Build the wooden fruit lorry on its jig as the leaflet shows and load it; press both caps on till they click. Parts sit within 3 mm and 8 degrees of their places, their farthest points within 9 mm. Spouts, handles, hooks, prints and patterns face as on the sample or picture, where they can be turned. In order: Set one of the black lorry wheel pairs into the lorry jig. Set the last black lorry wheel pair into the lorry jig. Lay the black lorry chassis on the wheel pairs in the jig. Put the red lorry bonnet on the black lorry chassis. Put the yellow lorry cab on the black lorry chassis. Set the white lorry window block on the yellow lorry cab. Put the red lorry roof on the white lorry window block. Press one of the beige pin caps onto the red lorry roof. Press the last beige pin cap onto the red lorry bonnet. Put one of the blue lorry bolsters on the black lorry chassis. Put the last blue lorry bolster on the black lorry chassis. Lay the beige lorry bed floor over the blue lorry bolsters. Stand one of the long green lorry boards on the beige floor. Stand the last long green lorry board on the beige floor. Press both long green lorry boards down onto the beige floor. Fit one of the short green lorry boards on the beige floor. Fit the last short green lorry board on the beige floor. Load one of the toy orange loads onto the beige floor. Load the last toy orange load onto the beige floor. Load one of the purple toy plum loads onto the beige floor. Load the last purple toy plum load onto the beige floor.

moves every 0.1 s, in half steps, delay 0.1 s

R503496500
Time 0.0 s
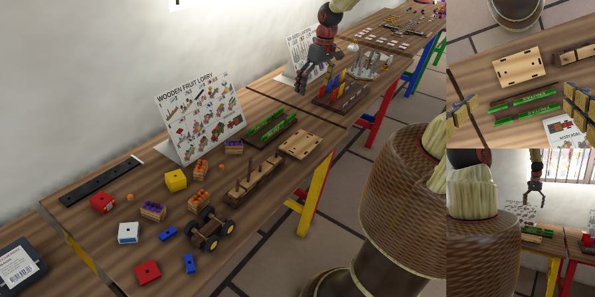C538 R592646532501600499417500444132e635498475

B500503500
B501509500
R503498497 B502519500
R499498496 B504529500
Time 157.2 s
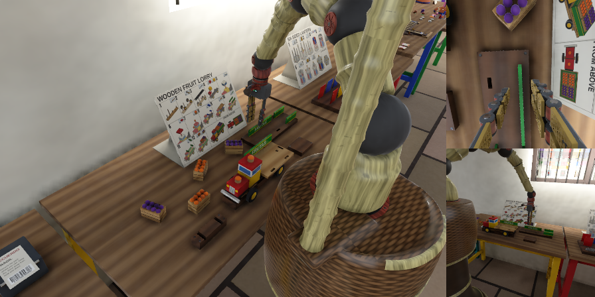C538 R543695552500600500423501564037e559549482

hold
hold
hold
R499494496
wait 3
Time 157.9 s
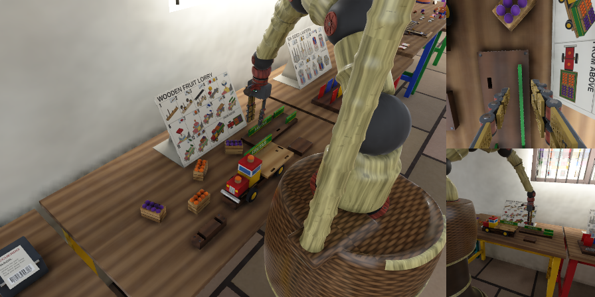C538 R543695552500600500423500564037e559548481

R499506496
R499516496
R499532496
R500538500
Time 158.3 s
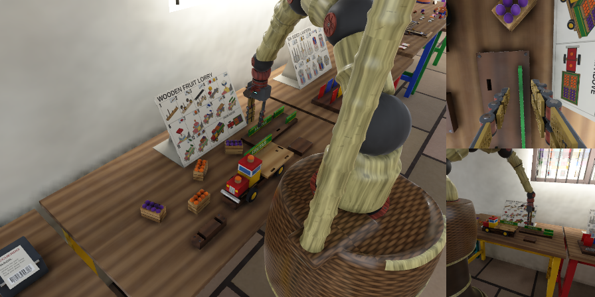C538 R543698551500600500423501564037e559550482

R500536497
R500524497501500501463
R500510497
R502502496
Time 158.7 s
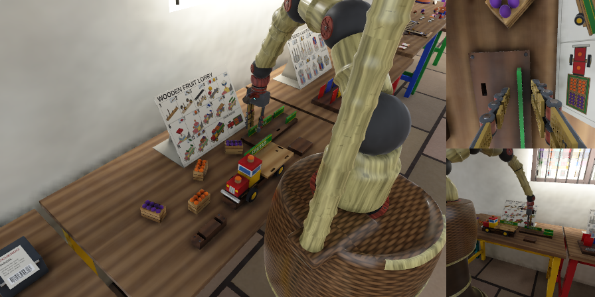C538 R543705552500600500423500564037e559555484

R500498497
hold
hold
hold
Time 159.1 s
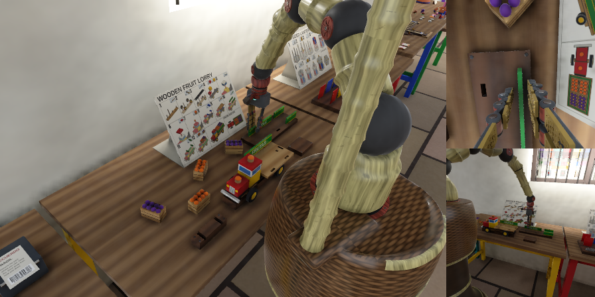C538 R543705551500600500423500564020e559556484

hold
hold
hold
R500484497
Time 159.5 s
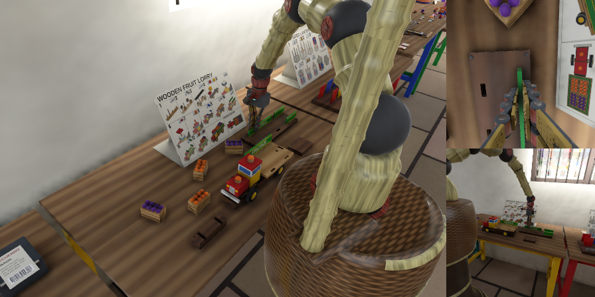C538 R543705552500600500423500564006e559556484

R500470497
R500446494
R500426486
R504406472
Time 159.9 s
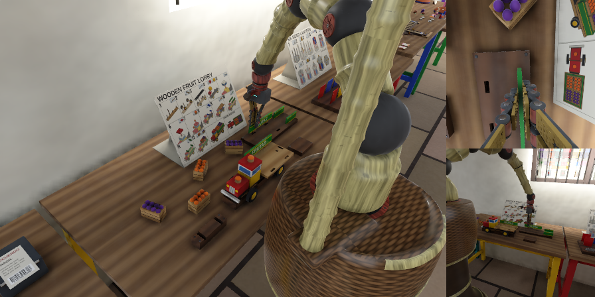C538 R543699551500600500423500564006e559552483

R506398451
R511410424
R512428406
R516454389
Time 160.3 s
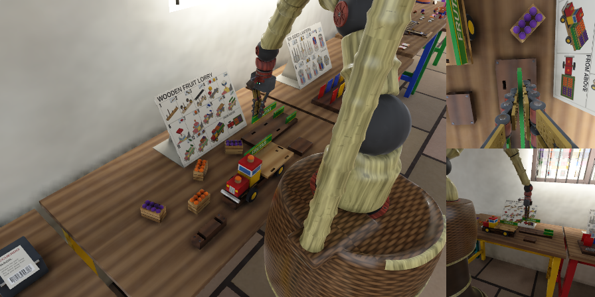C538 R545681540500600501423499564006e561534473

R515470382
R516482377
R516482377
R517482376
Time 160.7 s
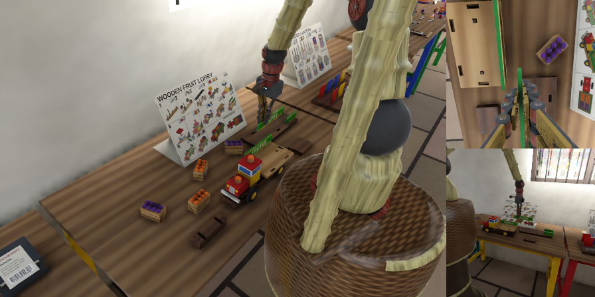C538 R548675517500600501423499564006e563520461

R517482376
R517486379
R516492380
R517510384
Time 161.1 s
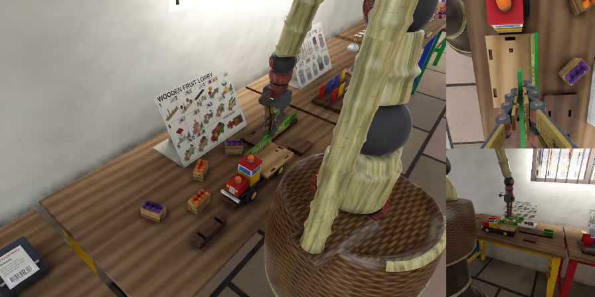C538 R551672493500600501423499564006e564510448

R516530394
R512552423
R507562455
R505554479
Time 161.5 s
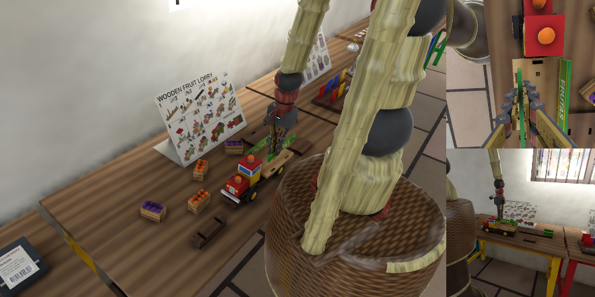C538 R554680474500600500423500564006e564510443

R502534493
R503514497
hold
hold
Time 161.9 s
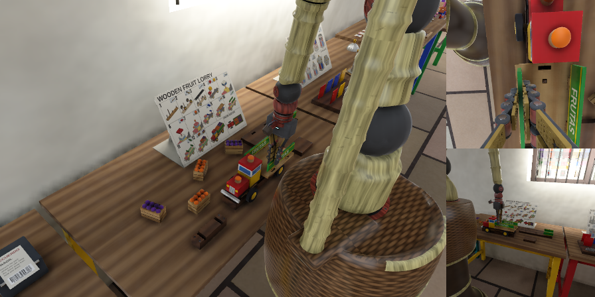C538 R554686473500600500423500564006e562516448

hold
hold
hold
R500498500
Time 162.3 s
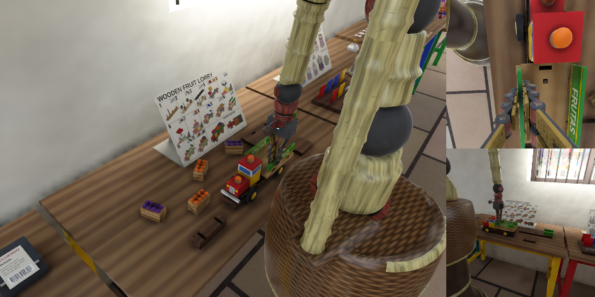C538 R554686473500600500423500564006e562516448

R501498501
hold
hold
hold
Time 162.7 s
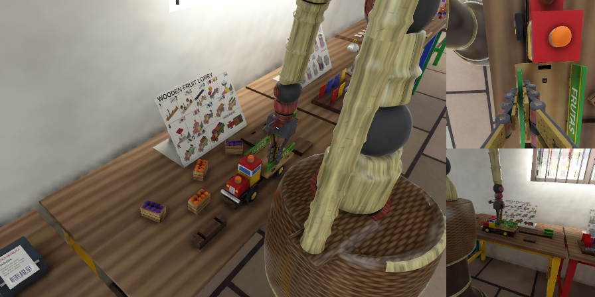C538 R554687473500600500423500564006e562516448

R500500497
R500502497499498499500
R500506497
R500506500
R501508499
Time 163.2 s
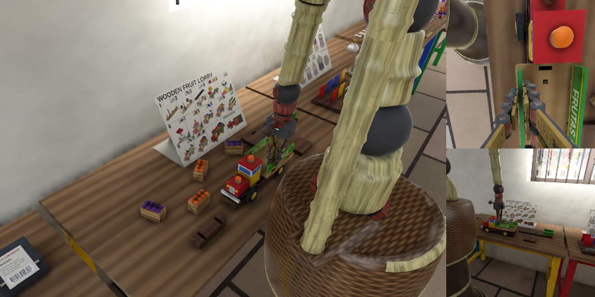C538 R554688473501600499423501563006e562517449

R501506499
R502504496
hold
hold
